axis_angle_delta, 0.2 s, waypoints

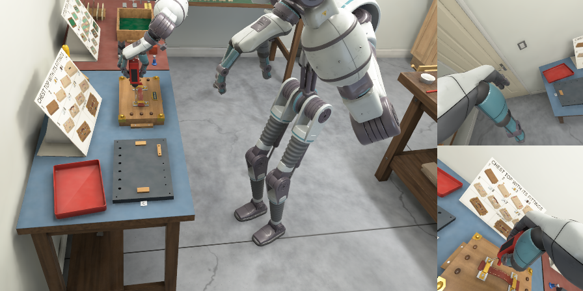R 649 -344 1011, -1 -10 -99, 94 -33 2, 35, tips 24 29 153, 29 85 155, 5 84 154. L 645 428 1415, 0 0 -100, -100 0 0, 119, tips 21 14 152, 30 -130 154, 6 -130 154. Base. Camera 1180 1110 1906, -45 -63 -64, -86 51 10

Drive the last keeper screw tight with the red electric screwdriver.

right position: -0.1 -0.2 -1.1; rotation: 0.02 0.99 -0.17 0.6; gripper: 2.0; thumb: 0.2 3.7 -1.3; index: 0.0 -2.5 -0.8; middle: 0.1 -1.2 -0.4
left position: 0.1 -0.1 0.0; rotation: 0.70 0.71 0.06 0.1
base: 0.0 0.0 0.0
